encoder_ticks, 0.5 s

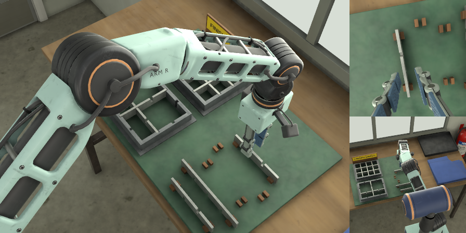R joints -15 59 -27 66 26 61 73, 662 12 85, 0 0 -100, -100 -8 0, 30. Torso joints 393. Base. Camera 214 -263 905, 35 45 -82, 79 -62 0
1875,2717,1742,2799,2345,2741,2875,30,393,0,0,2048

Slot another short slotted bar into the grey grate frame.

1890,2743,1734,2777,2359,2739,2918,30,393,0,0,2048
